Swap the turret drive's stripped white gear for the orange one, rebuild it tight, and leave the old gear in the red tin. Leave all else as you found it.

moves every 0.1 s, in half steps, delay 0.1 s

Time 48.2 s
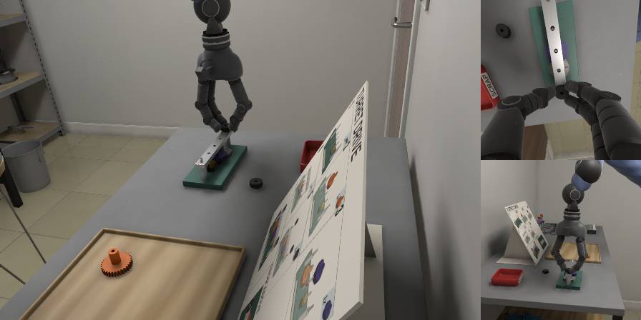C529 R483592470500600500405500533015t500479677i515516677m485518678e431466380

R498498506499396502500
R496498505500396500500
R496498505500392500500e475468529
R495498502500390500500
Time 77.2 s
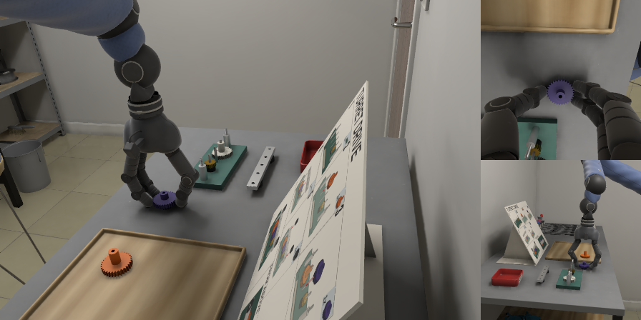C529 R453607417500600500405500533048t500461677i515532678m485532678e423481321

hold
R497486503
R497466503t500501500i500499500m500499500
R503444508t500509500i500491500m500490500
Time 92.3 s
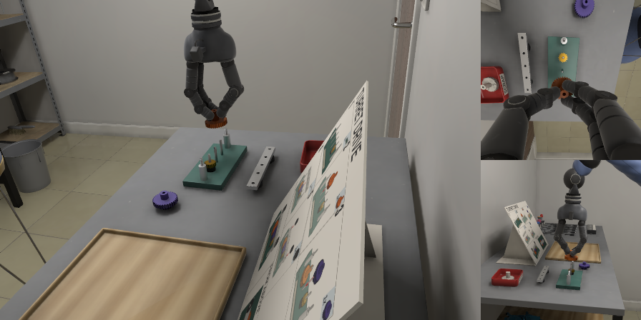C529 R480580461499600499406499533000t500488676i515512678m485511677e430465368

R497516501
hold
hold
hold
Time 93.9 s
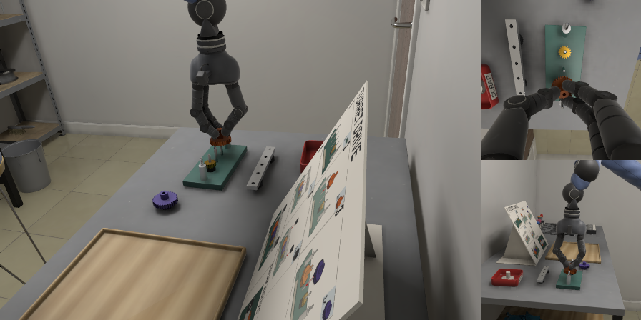C529 R481592461500600500406500533000t500488676i515511677m485511678e434472368

R499534502e512520503
R499532504e510518502
R496526505
R496518505
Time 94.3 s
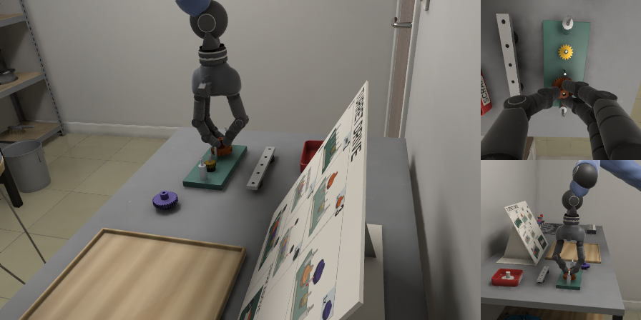C529 R481599461500600500406500533000t500488676i515511677m485511677e436475368

R499508504
hold
hold
Rt500508497
Rt500504498i500497499m500498499
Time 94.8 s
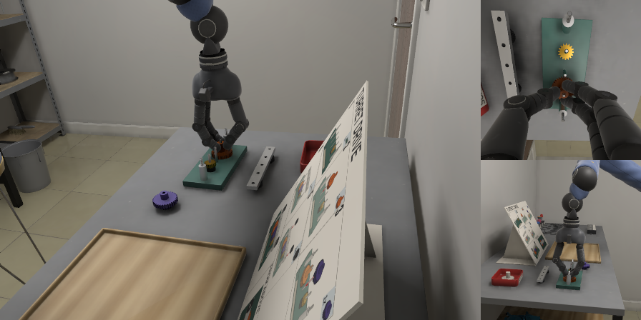C529 R481600461500600500406500533000t500488676i515511677m485510677e436476368

Rt500496500i500504500m500504500
Rt500491501i500508501m500509501
Rt500491501i500508501m500509501
Ri500507501m500508501
R497492503t500498500m500503500
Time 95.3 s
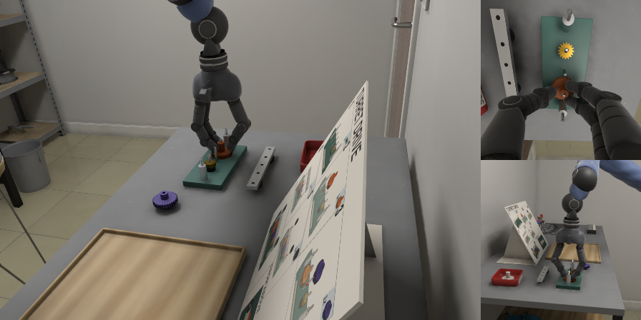C529 R481601461500600500406500533018t500479677i515519678m485519678e436476369

R497474501i500501500
R497454501t500496500i500504500m500504500
R496430499t500487500i500512500m500512500
R491420490t500481500i500518500m500519500e475458488
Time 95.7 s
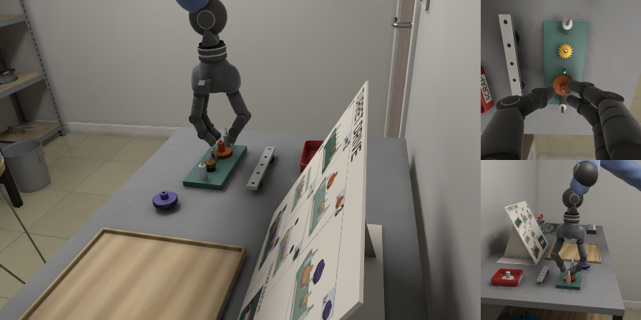C529 R481592461500600500406500533028t500474677i515524678m485524678e434472367

R474436464i500515500m500515500e471462460
R453468434e471478428
R441496411e472494404
R437508405e471502400
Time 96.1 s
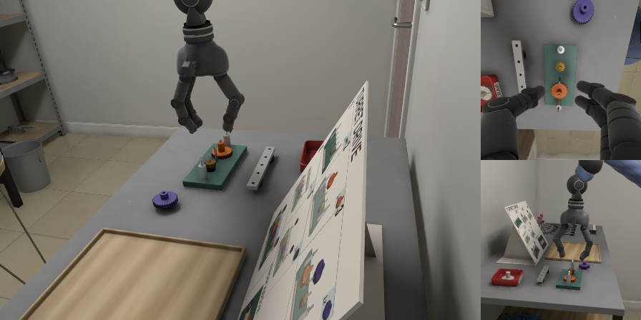C529 R473584449500600500406500533057t500459677i515539678m485539678e427466353

R434512407e471506400
R434514407e468510403
R438514408e464512403
R440516413e463514410
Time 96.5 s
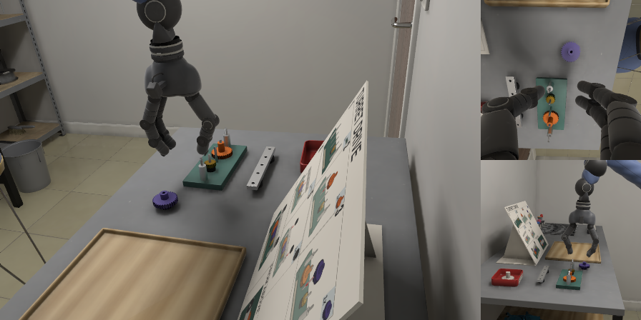C529 R460588428501600500406501533058t500459677i515539678m485539678e420467332

R450524430e475518429
R466534452e489524452
R481536477e503524475
R494530493e510520491
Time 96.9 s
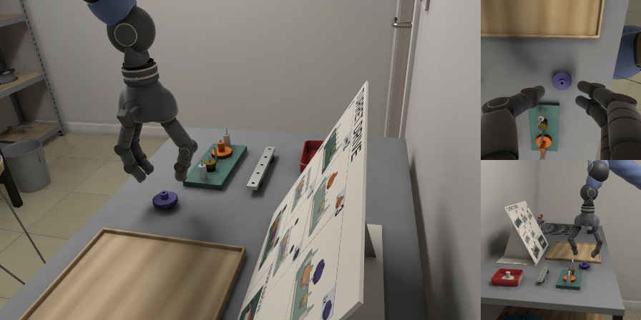C529 R453594417500600500406500533058t500459677i515539678m485539678e417471321

R497516501
hold
hold
hold
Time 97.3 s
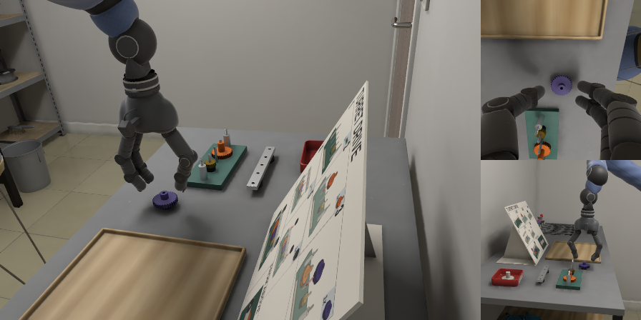C529 R453596417500600500406500533058t500459677i515539678m485539678e418472322

hold
R497514503
R497528503
R497536503
R497534503
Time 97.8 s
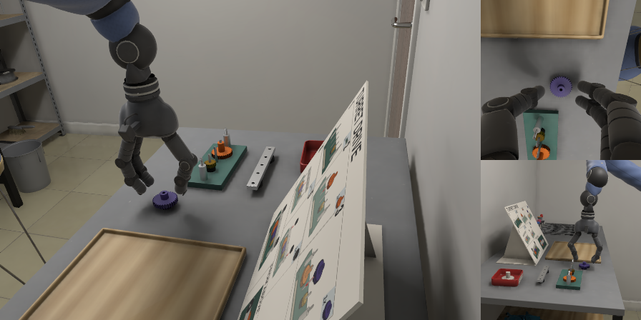C529 R453601417500600500406500533058t500459677i515539678m485539678e420475322

R497528503
R497520501t500504500i500496500m500496500e506512496
Rt500505500i500495500m500495500
R497500501500502500500t500505500i500495500m500495500
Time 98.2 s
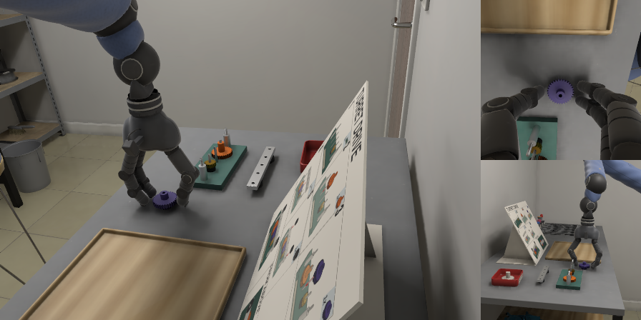C529 R453606417500600500406500533054t500461677i515538678m485538678e421477323

Rt500505500i500495500m500495500
R499498502500500500500t500505500i500495500m500495500
Rt500505500i500495500m500495500
Rt500505500i500495500m500495500
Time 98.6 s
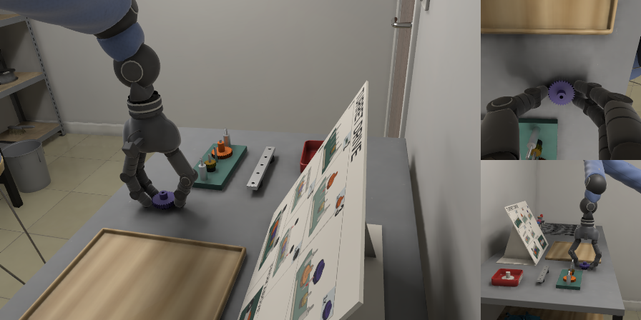C529 R453606417500600500406500534042t500467677i515532678m485532678e422477323

Rt500500499i500495500m500500499
Rt500504499i500497499m500497499
Rt500508498i500495499m500495499
Rt500512497i500494498m500492499
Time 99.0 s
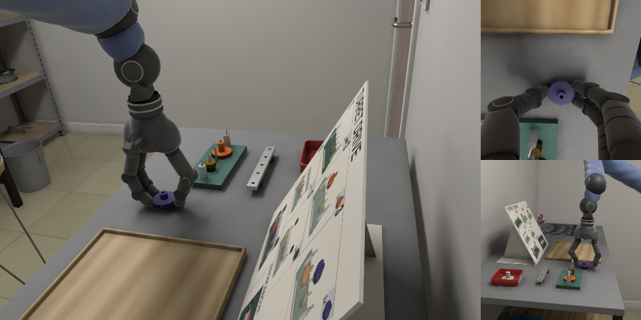C529 R453606417500600500406500533040t500467677i515530678m485531678e422477323

R497494501t500509498m500494499
R497476501t500509498i500493498m500493498
R500454504
R507432516
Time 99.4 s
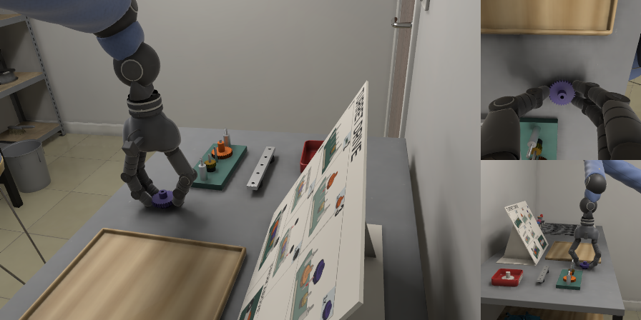C529 R453604417500600500406500533039t500469677i515530678m485530678e420475322

R517422528e487460521
R532428554500498500500e500460548
R547442575e518470572
R559456589e529482587
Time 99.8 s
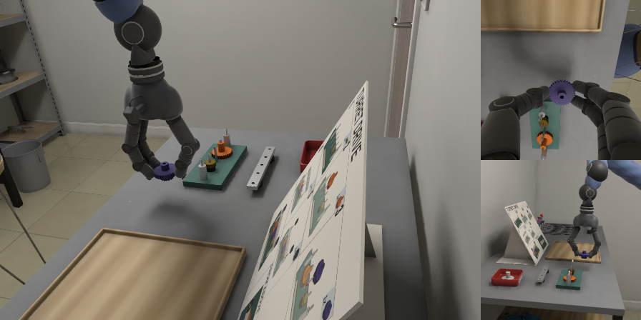C529 R457589425500600500406500533039t500469677i515530678m485530678e420467331

R562462592e533488593
R560468591t500510497i500492498m500492498e532492593
R557472588501498498500
R546490573
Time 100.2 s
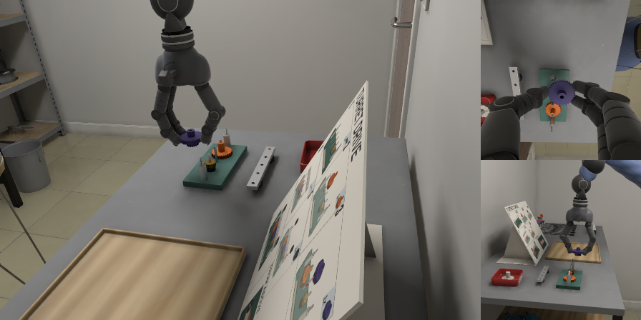C529 R470582444499600500405499533038t500469676i515529678m485530678e426464351

R534508555
R518522531
R506524511
R497516501
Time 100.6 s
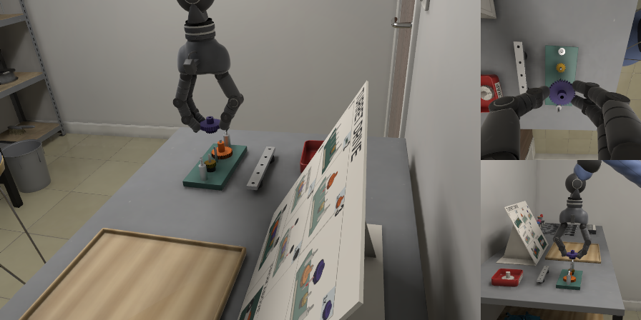C529 R477584453499600500405499532038t500469676i515529678m485530678e430467359

hold
hold
hold
hold
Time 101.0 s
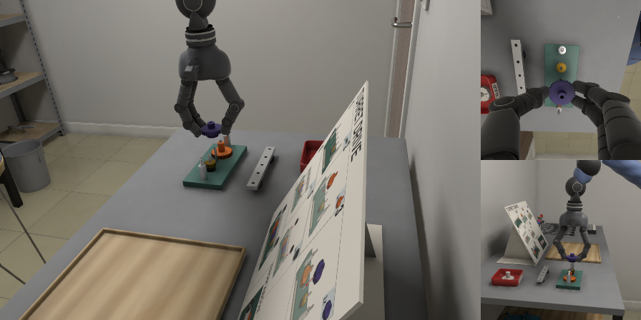C529 R477586453500600500405500532038t500469676i515529678m485530678e430468359

R499498502
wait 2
R500512500
R503526499
R501532498e511516504
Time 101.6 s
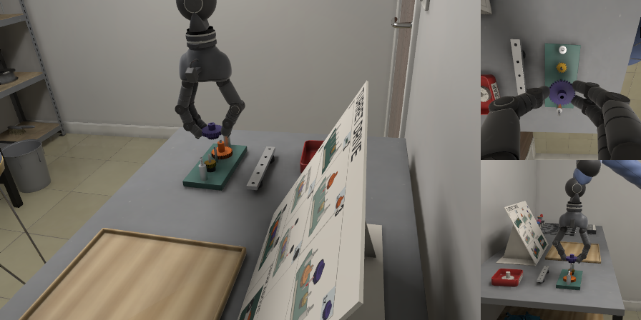C529 R477589453499600500405499532038t500469676i515529678m485530678e431470359

R500524500e509512506
R497516503
R497512503
hold
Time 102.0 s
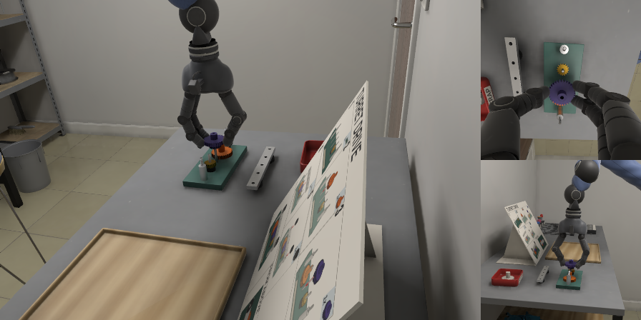C529 R477593453500600500405500532038t500469676i515529678m485530678e432471359

R499504502
hold
hold
R497512503
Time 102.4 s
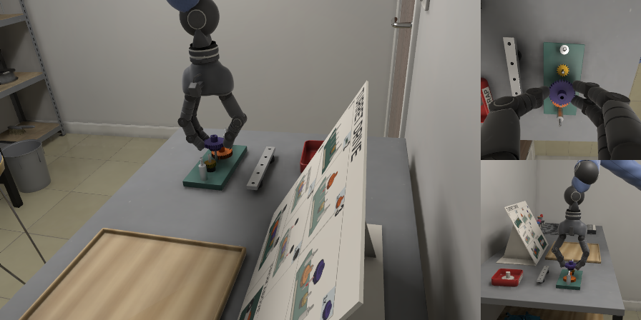C529 R477594453500600500405499532038t500469676i515529678m485530678e432472359

R497526503
R499534504
R499532504
R499524504
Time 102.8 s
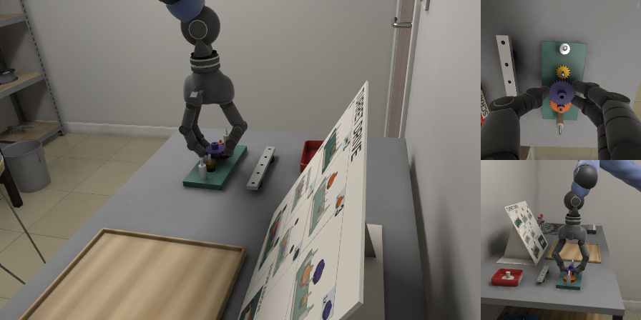C529 R477600453499600500405499532038t500469676i515529678m485530678e435475359

R499516504
R499506504
hold
hold
R499500504t500508498i500494498m500494499
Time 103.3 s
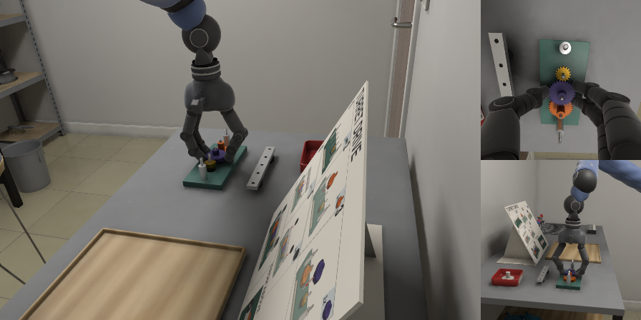C529 R477603453500600500405500532039t500468677i515530678m485530678e435477359

Rt500503500i500498500m500498500
Rt500499500i500501500m500501500
Rt500498500i500502500m500502500
Rt500497500i500503500m500503500
Rt500496500i500504500m500504500
Rt500494500i500507500m500506500
hold
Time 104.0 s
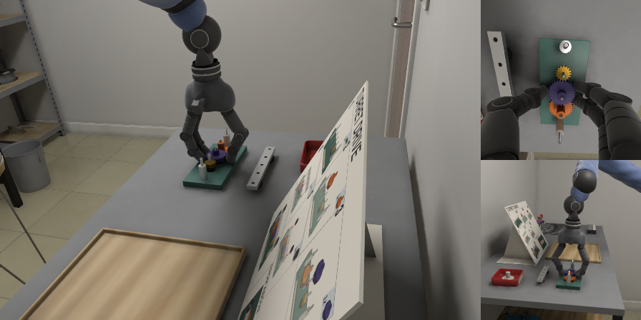C529 R477603453500600500405500532047t500464677i515534678m485534678e435477359

R497494501i500503500
R497478501t500499500
R497458501t500505500i500495500m500495500
R499436504e481466503
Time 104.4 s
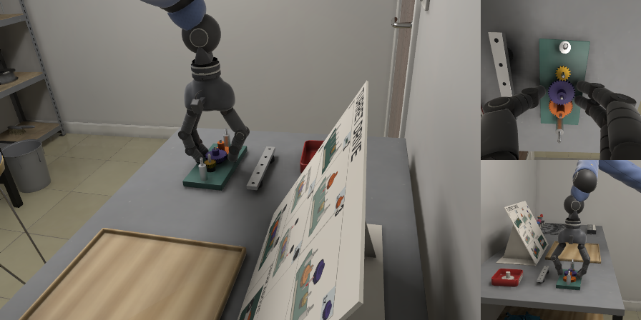C529 R477600453500600500405500532055t500461677i515538678m485538678e434475359

R502426501t500505500i500495500m500495500e478460506
R517426496498498499500t500505500i500495500m500495500
R536442486t500501500i500499500m500499500
R562474473500498500500t500504499i500497499m500497499
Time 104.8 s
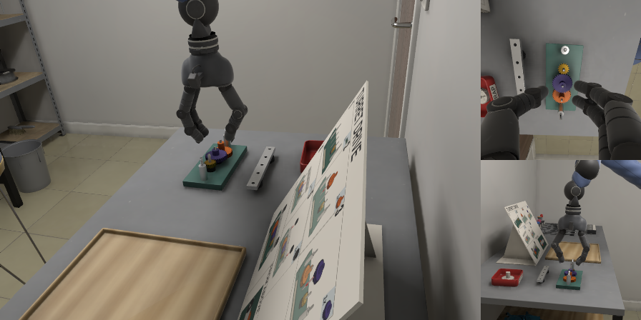C529 R480586452500600500405500531042t500467677i515532678m485531678e430467359

R581506466500498500500t500502500i500497500m500497500
R586522464498496499500t500504499i500497499e517524516
R577526469t500507498i500495499m500495499e518522520
R554530479t500502500i500499500m500499500e518526514
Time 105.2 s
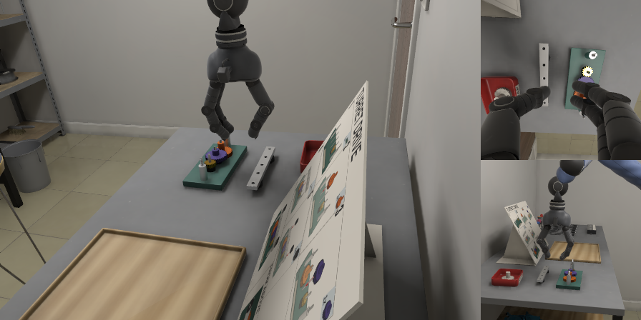C529 R496587445499600500404499529036t500471676i515529678m485528678e432471361

R531536487t500498501m500501500e519530506
R513536494e516528502
R504524500e511520500
R497512501e506514500
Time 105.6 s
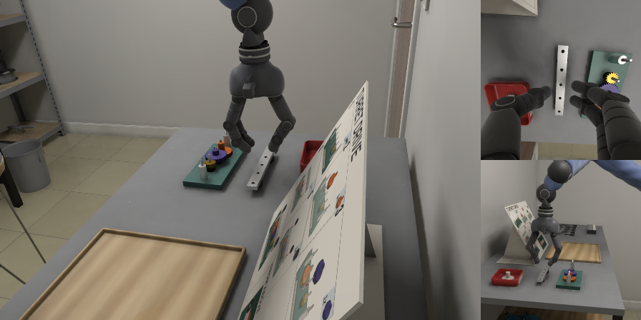C529 R503595442500600500404500529035t500470676i515528678m485528678e435475362

R497502503500500500500e504508501
hold
hold
hold
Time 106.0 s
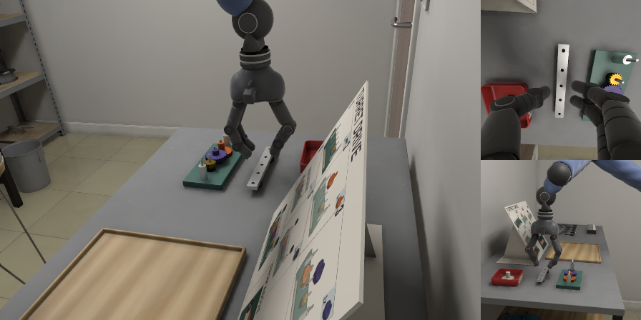C529 R503596443500600500404500529036t500470676i515528678m485528678e435475362

R497514501
R497528503
R497538503
R497534503
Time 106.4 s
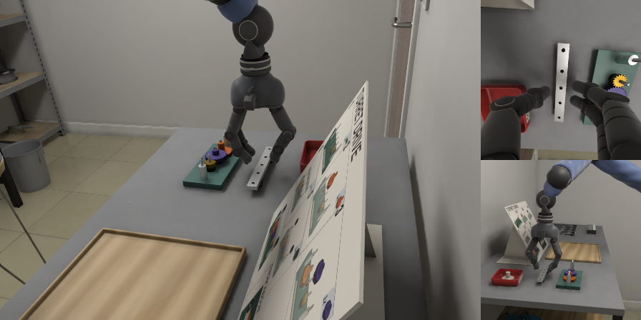C529 R503601443500600500404500529036t500470676i515528678m485528678e436478362

R497528503
R497518503t500504500i500497500m500497500
R497508501t500505500i500496500m500496500
Rt500505500
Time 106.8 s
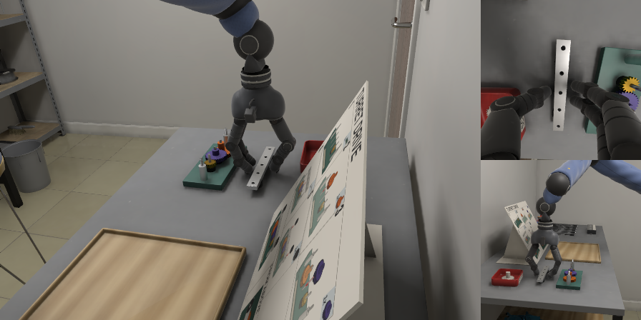C529 R502606443500600500404500529031t500473676i515526678m485526678e438481362

Rt500505500i500496500m500496500
R499498504500498500500t500505500i500496500m500496500
Rt500505500i500496500m500496500
R497498501500500500500t500505500i500496500m500496500
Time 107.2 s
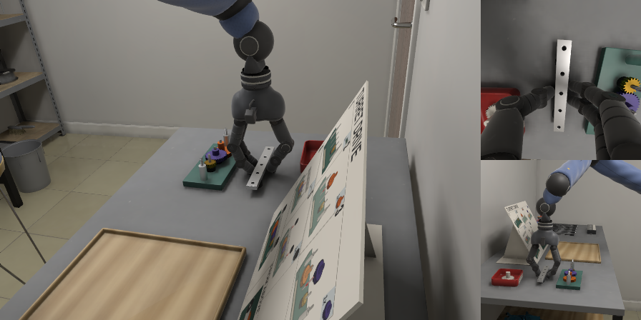C529 R502606443500600500404500528021t500479677i515522678m485522678e438481362

Rt500499500i500500501m500496500
Rt500503498i500498499m500498499
Rt500508497i500494498m500495498
Rt500513495i500492497m500493497
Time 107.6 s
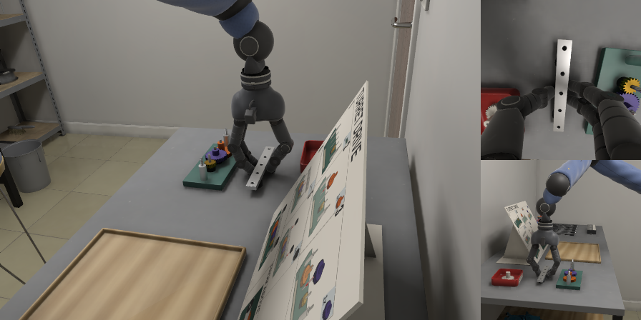C529 R502606443500600500404500528019t500480676i515521678m485521678e438481362

hold
R499488502t500511496i500492497m500492497
R497470503
R494450504
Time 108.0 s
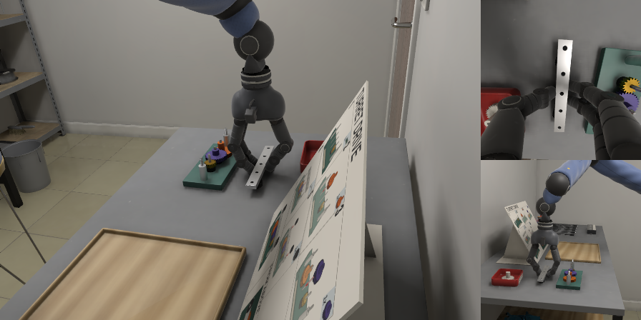C529 R502604443500600500404500528017t500481676i515521678m485521677e437480361

R484430508e481462503
R466422514500502500500e477456499
R442424526e475456497
R425438532498504499500e477464493
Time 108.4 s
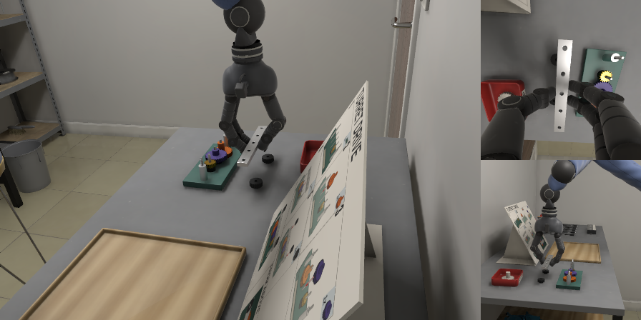C529 R496589445500600500404500529017t500481676i515521678m485521677e432471360

R414450536e481470494
R417466534e485480494
R432490529501502503500e495496496
R453512520
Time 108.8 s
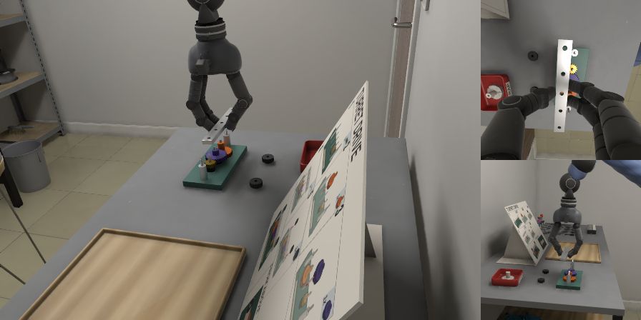C529 R479583452501600500405501531017t500481676i515521678m485521677e428466359

R478522511
R491522505
R497512503
hold
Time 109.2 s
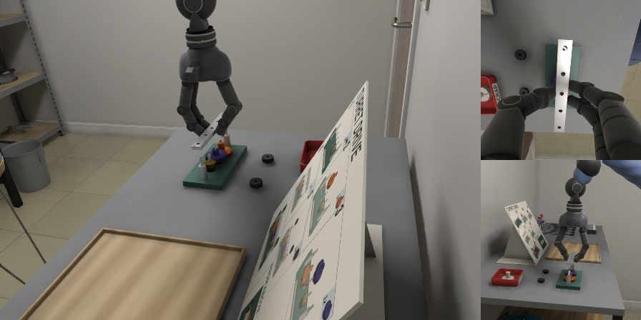C529 R477587453500600500405500531017t500481676i515521678m485521677e430468359

hold
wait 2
R501510503
R501524503
R499526502
